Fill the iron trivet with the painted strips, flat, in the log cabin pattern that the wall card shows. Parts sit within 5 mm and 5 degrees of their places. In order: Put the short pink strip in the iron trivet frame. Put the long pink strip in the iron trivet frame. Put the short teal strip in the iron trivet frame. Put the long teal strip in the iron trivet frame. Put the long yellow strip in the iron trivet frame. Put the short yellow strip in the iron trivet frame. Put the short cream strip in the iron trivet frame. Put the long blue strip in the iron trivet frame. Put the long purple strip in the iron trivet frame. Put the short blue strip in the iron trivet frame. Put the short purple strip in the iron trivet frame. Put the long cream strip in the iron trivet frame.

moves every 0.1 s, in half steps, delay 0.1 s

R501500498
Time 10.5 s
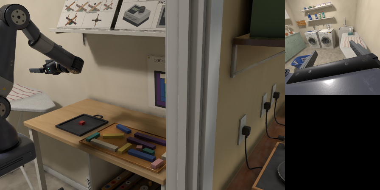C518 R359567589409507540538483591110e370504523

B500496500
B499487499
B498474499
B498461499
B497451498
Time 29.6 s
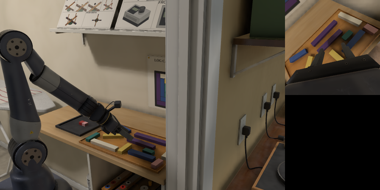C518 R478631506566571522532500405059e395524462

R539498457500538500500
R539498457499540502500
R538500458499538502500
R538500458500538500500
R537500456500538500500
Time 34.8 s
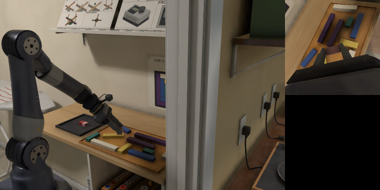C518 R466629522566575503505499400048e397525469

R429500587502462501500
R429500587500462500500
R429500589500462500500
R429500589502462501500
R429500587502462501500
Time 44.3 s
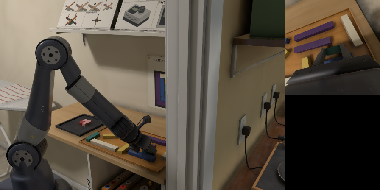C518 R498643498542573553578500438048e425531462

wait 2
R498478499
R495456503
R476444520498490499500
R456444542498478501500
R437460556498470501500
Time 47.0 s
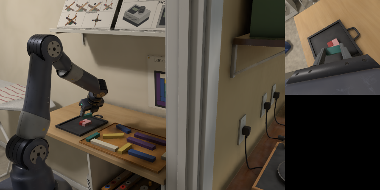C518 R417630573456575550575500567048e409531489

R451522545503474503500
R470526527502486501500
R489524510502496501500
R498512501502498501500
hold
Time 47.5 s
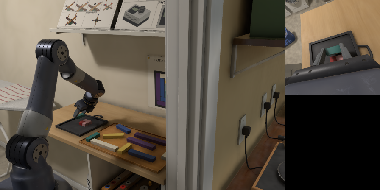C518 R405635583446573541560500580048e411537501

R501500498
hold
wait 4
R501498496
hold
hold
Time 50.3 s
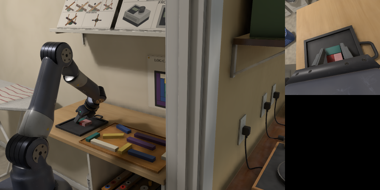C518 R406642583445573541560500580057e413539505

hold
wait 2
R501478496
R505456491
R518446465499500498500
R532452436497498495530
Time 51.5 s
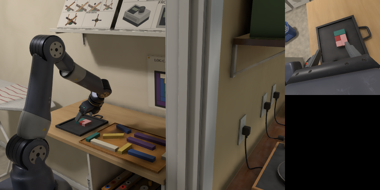C518 R418630561447576538558500581084e411531486

R548506405500496500500
R543516418500496500500
R534524435499496502500
R519528462499498502500
R507526483
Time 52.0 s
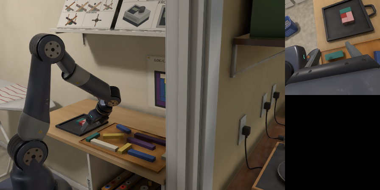C518 R430633538446575537556500583084e415529478

R502516494
hold
R500500500
hold
hold
R500512500
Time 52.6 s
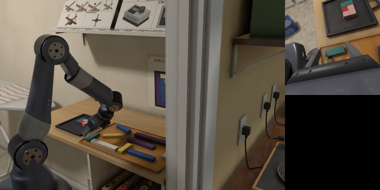C518 R431637536445575537556500583084e417530479

R500526500502498501500
R500526500
R502520501
R501510498
hold
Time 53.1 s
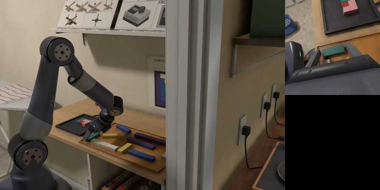C518 R431642536445575537555500584084e421532482

hold
R500500500500500500479
hold
hold
hold
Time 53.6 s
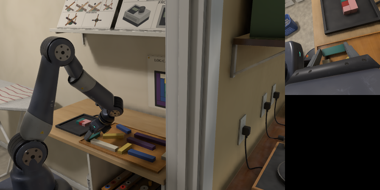C518 R431642536445575537555500584073e421532482

hold
hold
R499478498
R498456499500504500500
R494450509503514503500
R487458519508524508500
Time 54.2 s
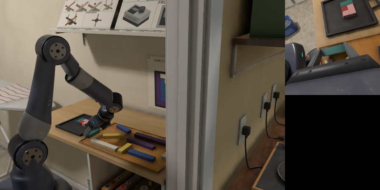C518 R430636536446575538557499582073e418531480

R483470524510532511500
R483480524508534508500
R483486526509536506500
R483490526507536506500
R483492526505536503500
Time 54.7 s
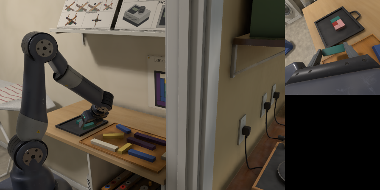C518 R426630543456567559580499560073e410527474

R483494526504536501500
R483496526502536501500
R482496528502536501500
R483498526500536500500
R483498526498536499500
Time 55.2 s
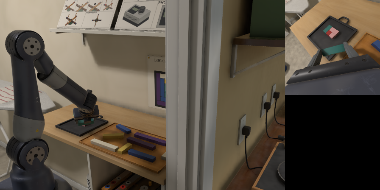C518 R421629551479566572596499529073e400525469

R482498528498536499500
R482498528498536499500
R483498526498536499500
R481498524496536501500
R481500524496536501500
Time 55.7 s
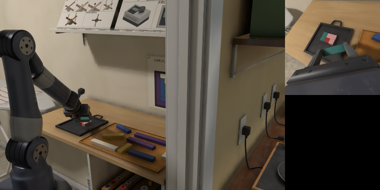C518 R416630558505568573600499495073e394524465

R484500529496536501500
R483502526495536503500
R483504524493536502500
R483508524493536502500
R485510525495534505500
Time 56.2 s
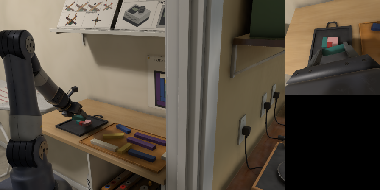C518 R412630565528573563592498461073e392525471

R486512521495530505500
R488516515495526503500
R491520510498518501500
R497522505
R501514502499502502500
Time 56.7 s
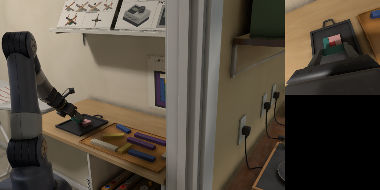C518 R408635570540575552580498440073e389527483

hold
hold
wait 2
R501506498
R501514496498500499500
R501522496
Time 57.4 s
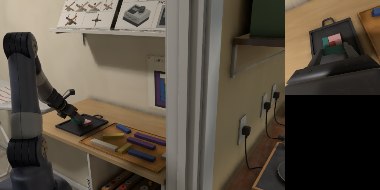C518 R408637570540576551580498440073e389528485

R501522498
R502516501
R503506503
R503504503
R502506501
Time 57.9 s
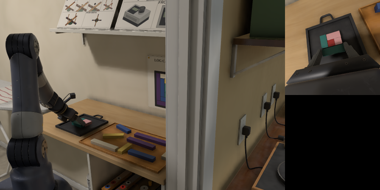C518 R409641570540576551580498440073e389529489

R501506498
hold
hold
hold
hold
R501500498500500500510
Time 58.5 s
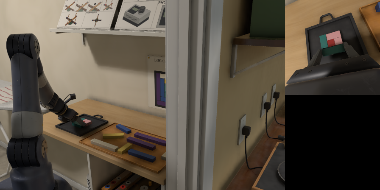C518 R409642570541576551580498440073e389530490

R501500498500500500506
hold
hold
hold
hold
R502478499
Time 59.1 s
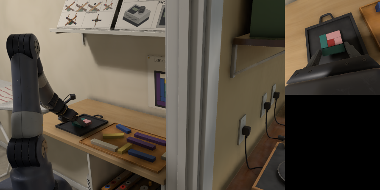C518 R409642570541576551580497440079e389530490

R508458494502498501500
R529448479504490499500
R551450464507482496530
R571464453508476494500
R576482448508472494500
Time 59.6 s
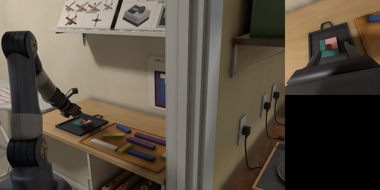C518 R415633566537574556584498446080e392526477

R559494456505476497500
R542498468502484499500
R535498476502488499500
R535500476501488498500
R543500470500486500500
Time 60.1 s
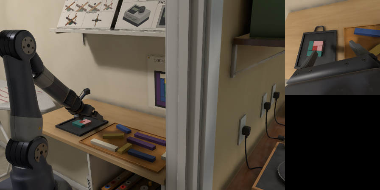C518 R429630556526570566593499464109e394525467

R561500458498478499500
R575502445496472499500
R582504441494470500500
R577510446493472502500
R564520453491478502500
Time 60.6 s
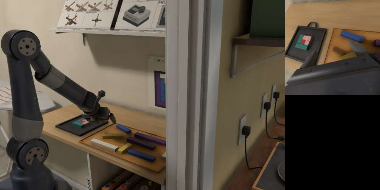C518 R446631545511572569599499486109e399525467

R548526467492484500500
R527528483
R510522494498498499500
R500510500
hold
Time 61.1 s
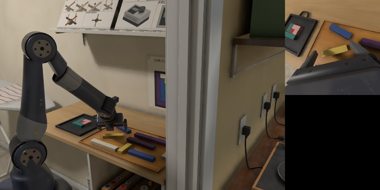C518 R457637537501575566600500499109e411527471

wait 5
R500500500
hold
hold
R500514500
R500526500
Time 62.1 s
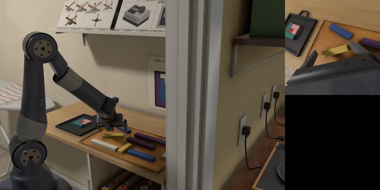C518 R457637538501575566600499499109e411527471

R500526500499498502500
R500518500
R501510498500500500500
hold
hold
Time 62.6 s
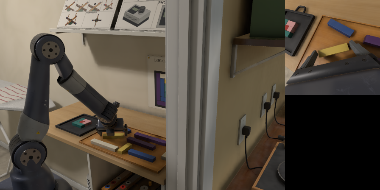C518 R456643538500575566600500500109e416529474

R500498500500500500479
hold
R500500500
hold
hold
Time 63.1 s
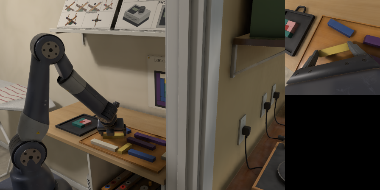C518 R456643538500575566600500500098e416529474

hold
R500480500
R497458503502502501500
R482444520506508500500
R465444545509516498500
R453458566511524497500
R444476578513530499500
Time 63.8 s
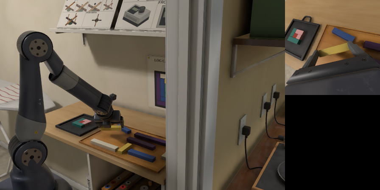C518 R453632543505573568600500493098e405526470

R441492580508532500500
R445498574504530499500
R459500553502520499500
R476500529502510501500
R488500515499508502500
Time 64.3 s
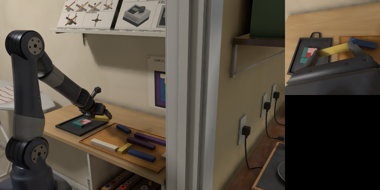C518 R439630562525569568594498467098e399526473

R488502515499508502500
R489498520500506500500
R490496520501506498500
R487498517500506500500
R485498517499508502500
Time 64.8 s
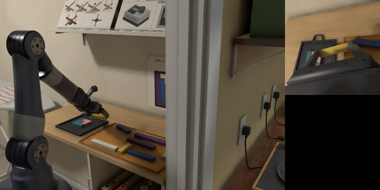C518 R436630567529569566592498461098e398526476

R481498524498510501500
R467502547495518503500
R453508566492526506500
R454518562490524506500
R465524546493518504500
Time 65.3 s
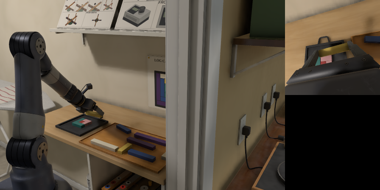C518 R428631578537572558585499447098e396528485

R481526526497510503500
R494520507
R501510498
hold
hold
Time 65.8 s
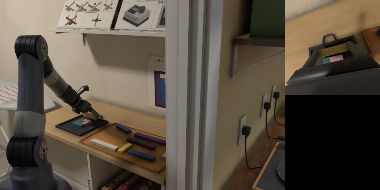C518 R423636584541575552580498440098e394532495

hold
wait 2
R500506500498500501500
R500514500
R502520499
R501520496
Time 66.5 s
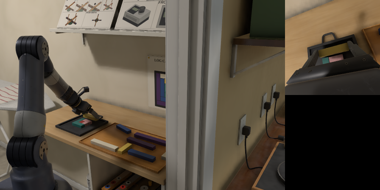C518 R423639584540576551580498440098e394532496

R499514496
R498508493
R498506493
R499506496
R501504498
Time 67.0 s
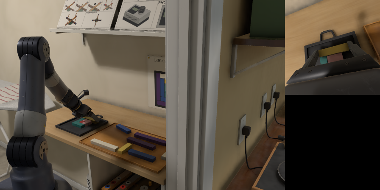C518 R422642584540576551580498440098e395533499

hold
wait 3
R501500498500500500510
R501500498500500500506
hold
hold
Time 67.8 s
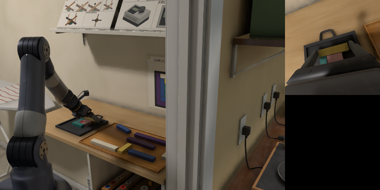C518 R422643584540576551580498440104e395533499

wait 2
R503476497
R506452491
R522446464502500499500
R542454437505500497460
R555470417505498495460
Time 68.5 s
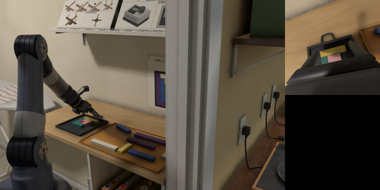C518 R424635580540575552580498440104e395530491

R557488410505498495460
R560496406505498497460
R562498407502498499460
R562500407502498499460
R560500406501498498465
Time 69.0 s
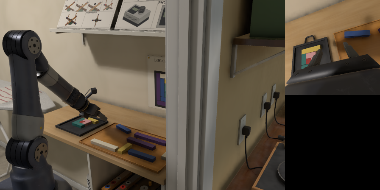C518 R440631556541572556581499442068e396525472

R562500407
R562500409
R562500407498498501500
R563500405495498503500
R563504403493500502500
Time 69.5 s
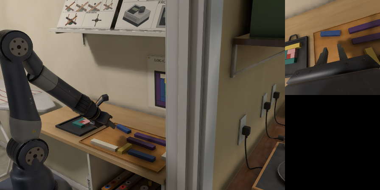C518 R456631532540571558583500444033e393524461

R562506409493500502500
R557514418493498504500
R544524435
R529528462496500501500
R512524485
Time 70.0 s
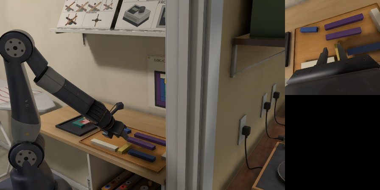C518 R471634509536575555584500445033e399524461

R505516497
hold
hold
hold
hold
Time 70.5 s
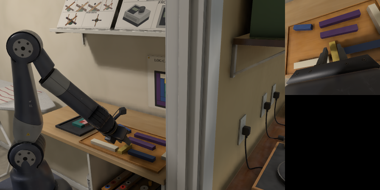C518 R473637507536576554584500445033e403525462

R500512500
R501524502
R501526502
R500518500
R500510500
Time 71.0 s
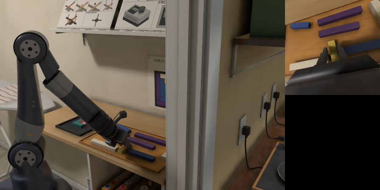C518 R473642507536576554584500445033e408526463

hold
hold
R498500499500502500480
hold
hold
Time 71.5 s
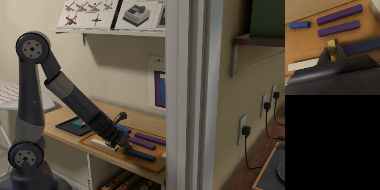C518 R473643507536576554583500445025e409526464

hold
hold
hold
R501480498
R497458503
R480444521503500497500
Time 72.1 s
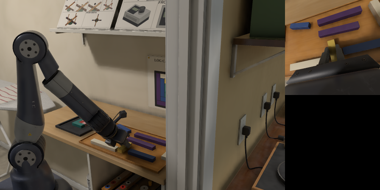C518 R473640507536576554583499444023e407526463

R461442545505500495500
R445460566507502496500
R435478582509502496500
R432490585507500496500
R432498585507500498500
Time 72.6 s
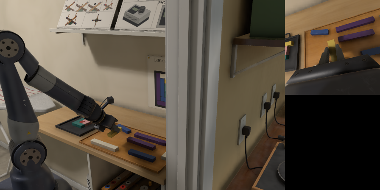C518 R460630523541571557582499443023e390524459

R431498587504502499500
R432498585
R432500585499502502500
R432502583497502505500
R432502583494502507500
